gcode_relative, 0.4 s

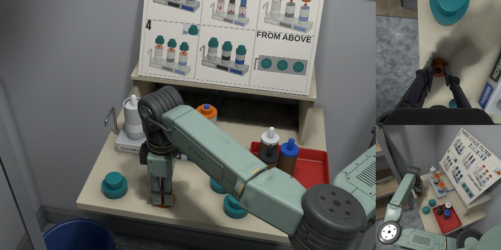R 687 204 26, 0 0 -100, 27 -96 0, 25. Base. Camera 398 799 791, 28 -71 -65, -93 -38 1

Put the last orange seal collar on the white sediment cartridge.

G91 G1 X0.0 Y0.0 Z7.9 A0.0 B0.0 C0.0 S22.1
